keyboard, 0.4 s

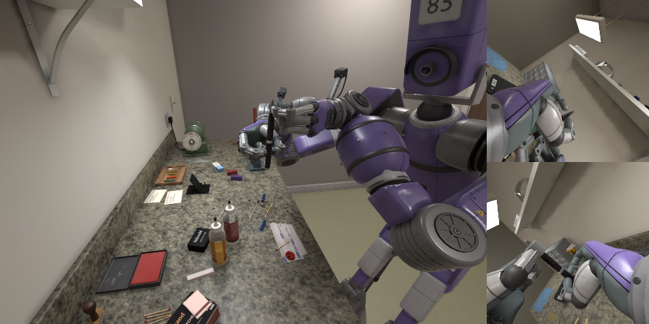R 46 172 404, 35 25 -90, -93 -3 -37, 2, tips 18 34 106, 19 56 107, 7 46 63, -10 44 56. L 41 81 415, -100 -7 4, 4 1 100, 9, tips 17 -30 106, 18 -64 108, 7 -44 74, -10 -40 66. Camera 503, -2 41 91, 100 4 0

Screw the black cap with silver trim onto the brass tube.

R> x2 L> f1 x7 thumb 0 -5 0 index -1 6 0
